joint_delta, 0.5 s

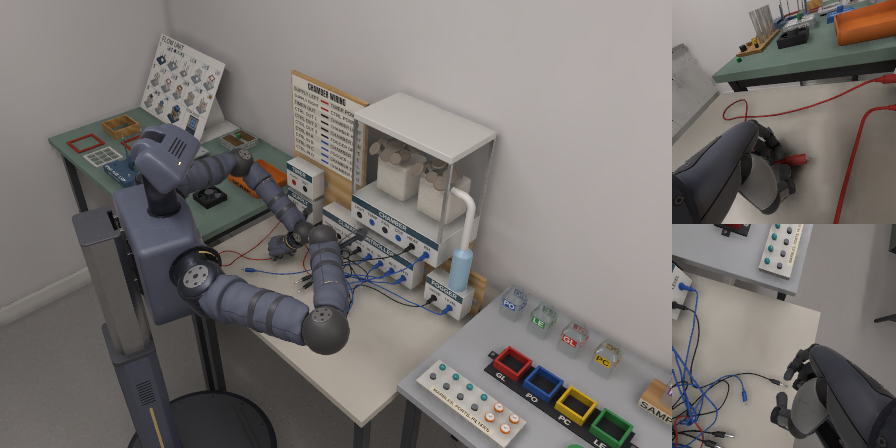R joints 112 63 -106 132 -88 83 -16, 414 -201 1030, 18 60 -78, 0 -79 -61, 9, tips 18 30 106, 18 64 108, 7 43 74, -10 40 66, -22 39 60. L joints 80 26 -117 90 -99 100 33, 458 245 797, 23 24 -94, 73 -68 0, 1, tips 18 -35 106, 19 -59 107, 7 -44 68, -10 -41 61, -21 -40 55. Torso joints 703. Base. Camera -143 -1209 2133, 39 69 -61, 88 -48 1

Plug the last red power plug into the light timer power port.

R500500500500500500500501t500501500i500500500m500500500r500500500l501501500 L522498471553442511513502t500502501i500497500m500500504r500500503l500501503 B500500500
